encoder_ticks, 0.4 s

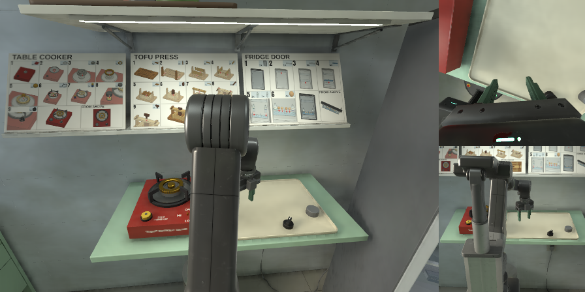R joints 11 33 79 0 68 -40, 545 -157 106, 0 1 -100, 49 -87 0, 61. Torso joints 402. Base. Head -5 24. Camera -76 -8 618, 91 -8 -41, -9 -100 0
2170,2419,2952,2052,2821,1594,61,402,0,0,2048,1992,2321

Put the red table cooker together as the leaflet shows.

2286,2486,2871,2052,2832,1386,61,402,0,0,2048,1992,2321
